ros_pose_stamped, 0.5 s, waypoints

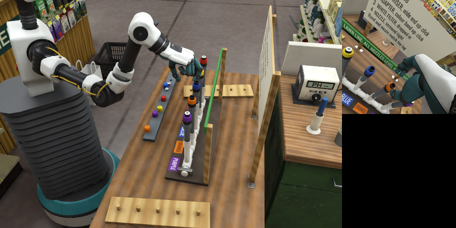R 441 -648 346, 13 -8 -99, 84 -52 15, 40, tips 15 19 124, 24 75 126, 6 74 125, -10 40 66, -21 39 59. Base. Camera 31 -1376 906, 33 68 -65, 89 -46 -3
pose: {position: {x: 0.4413, y: -0.6483, z: 0.3463}, orientation: {x: 0.872, y: 0.484, z: 0.037, w: 0.067}}
gripper: {position: 0.0402}
thumb: {thumb_x: 0.0147, thumb_y: 0.0194, thumb_z: 0.1243}
index: {index_x: 0.0240, index_y: 0.0748, index_z: 0.1259}
middle: {middle_x: 0.0060, middle_y: 0.0743, middle_z: 0.1254}
ring: {ring_x: -0.0098, ring_y: 0.0403, ring_z: 0.0658}
little: {little_x: -0.0210, little_y: 0.0392, little_z: 0.0592}
base: {forward: 0.0000, left: 0.0000, turn_left: 0.000}

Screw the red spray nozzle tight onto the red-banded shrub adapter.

pose: {position: {x: 0.4864, y: -0.5338, z: 0.3082}, orientation: {x: 0.834, y: 0.544, z: 0.053, w: 0.072}}
thumb: {thumb_x: 0.0145, thumb_y: 0.0196, thumb_z: 0.1243}
index: {index_x: 0.0239, index_y: 0.0751, index_z: 0.1258}
middle: {middle_x: 0.0060, middle_y: 0.0744, middle_z: 0.1254}
little: {little_x: -0.0216, little_y: 0.0393, little_z: 0.0586}
base: {forward: 0.0001, left: 0.0001, turn_left: 0.000}
